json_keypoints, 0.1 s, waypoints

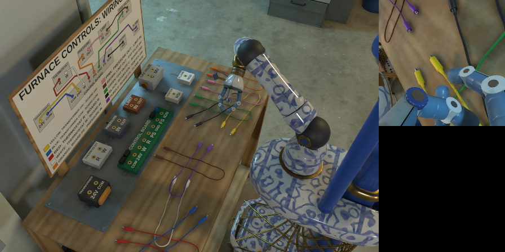R 417 -164 888, -1 77 -64, -1 -64 -77, 24, tips 0 29 103, 13 8 146, -13 8 146. Base. Camera 125 877 2071, 26 -58 -77, -91 -41 1
{"arm": {"points": [417.6, -256.1, 965.3, 417.1, -150.0, 905.2, 416.8, -178.3, 871.4], "thumb": [0.0, 28.8, 102.7], "index": [13.3, 8.3, 146.5], "middle": [-13.2, 8.1, 146.5]}, "base": [0.0, 0.0, 0.000]}

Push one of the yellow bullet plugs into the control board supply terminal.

{"arm": {"points": [408.8, -233.3, 950.8, 408.2, -127.4, 890.4, 408.1, -155.4, 857.0], "thumb": [0.0, 28.3, 102.2], "index": [13.9, 8.5, 146.8], "middle": [-13.9, 8.5, 146.8]}, "base": [0.4, -0.1, 0.001]}
